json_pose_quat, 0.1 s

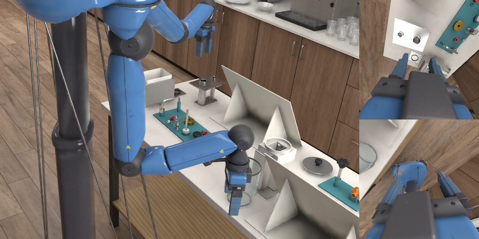R 389 -214 182, 0 0 -100, 0 -100 0, 94. L 359 761 280, 0 0 -100, -66 -75 0, 56. Base. Camera 151 -1296 1067, 5 87 -49, 100 -2 6
{"right": {"position": [0.389, -0.214, 0.182], "rotation": [0.001, -1.000, -0.001, -0.001], "gripper": 0.094}, "left": {"position": [0.359, 0.761, 0.280], "rotation": [0.001, -0.936, 0.352, 0.002], "gripper": 0.056}, "base": [0.000, 0.000, 0.000]}

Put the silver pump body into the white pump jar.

{"left": {"position": [0.376, 0.762, 0.285], "rotation": [0.002, -0.915, 0.402, 0.000]}}
